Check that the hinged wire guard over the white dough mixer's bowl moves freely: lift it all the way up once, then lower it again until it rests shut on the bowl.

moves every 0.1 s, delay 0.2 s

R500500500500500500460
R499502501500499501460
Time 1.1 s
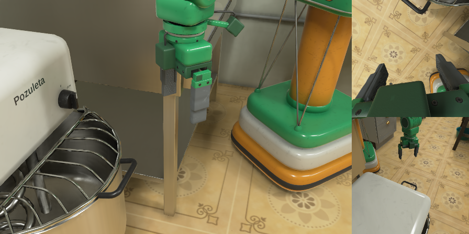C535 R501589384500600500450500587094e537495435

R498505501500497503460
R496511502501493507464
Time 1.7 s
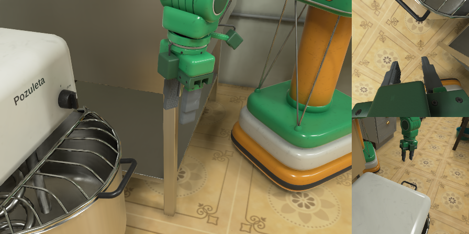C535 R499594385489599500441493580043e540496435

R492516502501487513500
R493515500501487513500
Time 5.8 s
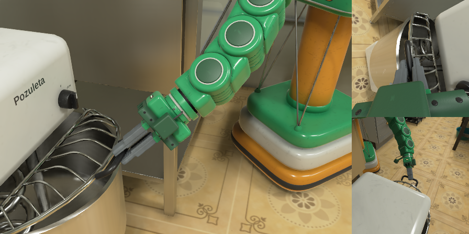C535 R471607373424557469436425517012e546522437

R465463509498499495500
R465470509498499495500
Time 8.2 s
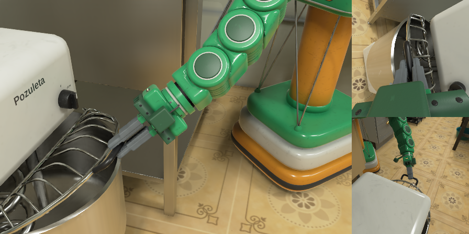C535 R471608372422555469439422516012e550522432

R502525500500500501500
R501518500500500501500
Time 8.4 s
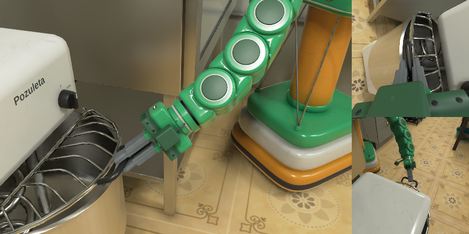C535 R472616372421553470441420515012e551531432

R501511500
R501508500
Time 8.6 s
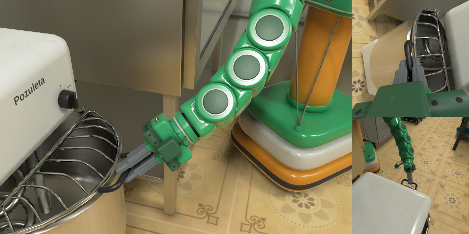C535 R472620372420552470442420515012e551538432

R501507500
R501507500
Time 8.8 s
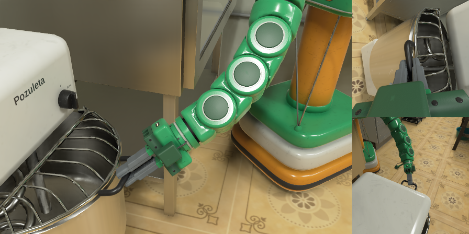C535 R472623372419551470444419515012e552540432

R501506500499500500500
R501505500
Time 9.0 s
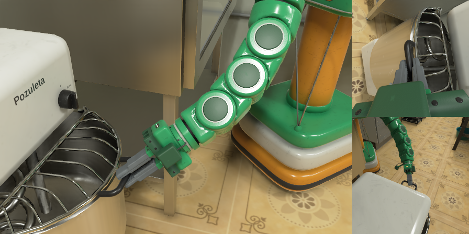C535 R472624372419551470444419515012e552541432

R501505500
hold
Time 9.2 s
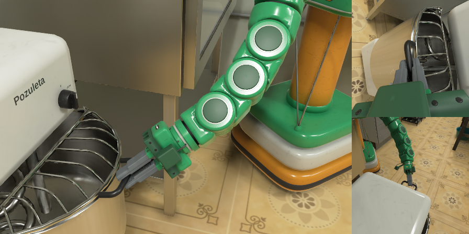C535 R472625372419550470444419515012e552542433

hold
R501502500499500499535
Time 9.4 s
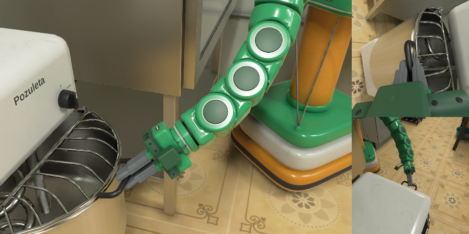C535 R472625372419550470444418514012e552543433

R502501500
R505499501
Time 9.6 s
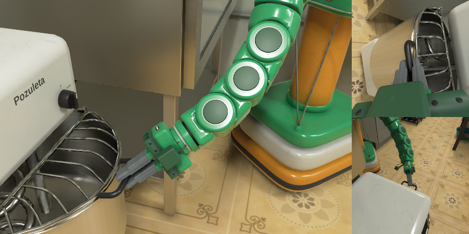C535 R472625372419550470444418515012e552542433

R508496502
R514491505
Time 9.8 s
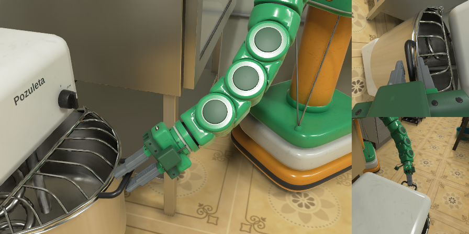C535 R472625372419551470444419515033e552542433

R520485507
R525479507
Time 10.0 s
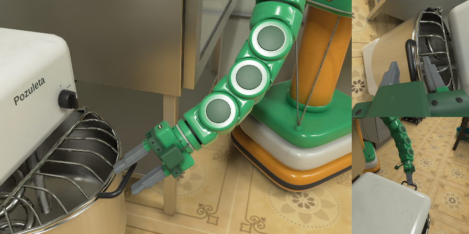C535 R474624372419551470443419515047e552540433

R527477509
R527474509
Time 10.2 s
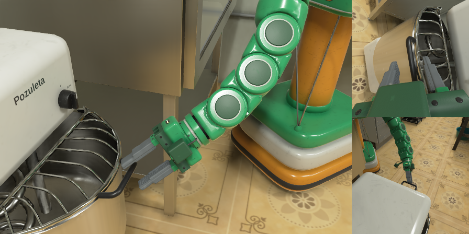C535 R478621374419551469443419515047e554535433

R526472508
R524474508
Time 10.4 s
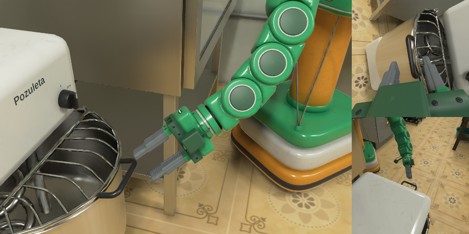C535 R484617376419551469443419515047e558528433

R520475506
R515482505
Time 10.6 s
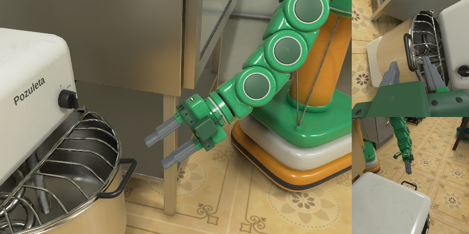C535 R488612378419550469443419515047e563521433

R509487503
R504493500
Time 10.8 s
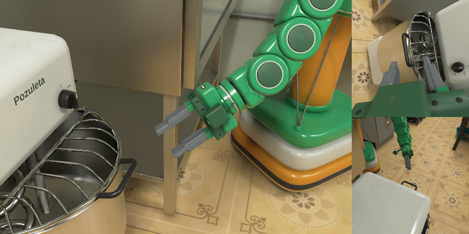C535 R494606380419551469443419515047e567514433

hold
hold
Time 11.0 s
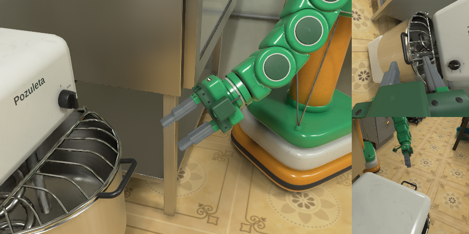C535 R496603381419551469443419515047e570511433

hold
hold
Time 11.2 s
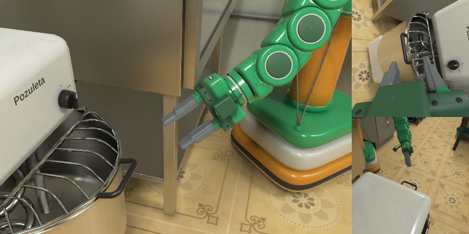C535 R496603381419551469443419515047e570511432

hold
hold
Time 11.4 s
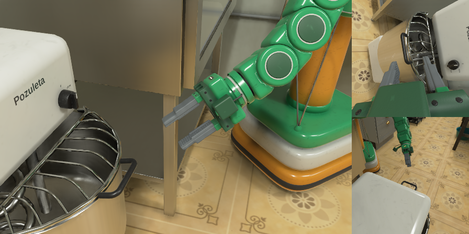C535 R497603381419551470443419515047e570511432

hold
hold
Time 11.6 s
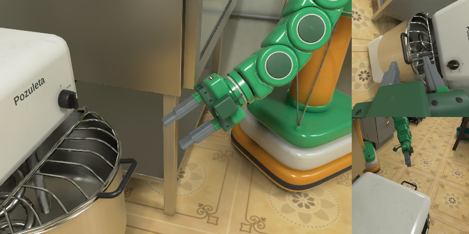C535 R497603381419551470443419515047e570511432

hold
hold
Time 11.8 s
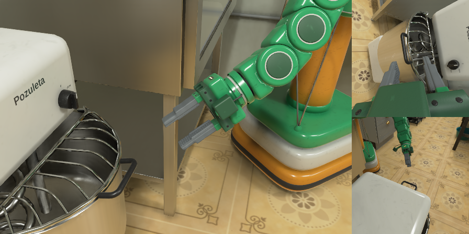C535 R497603381419551470443419515047e570511432

done
